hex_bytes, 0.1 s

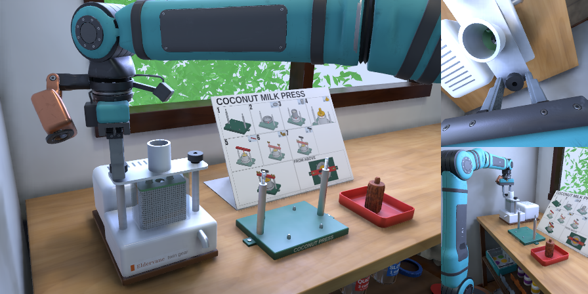R -174 238 584, 0 100 1, 25 1 -97, 40. Camera 1265, 1 32 95, 100 -2 0

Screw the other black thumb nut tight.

8008018088027FD556A38
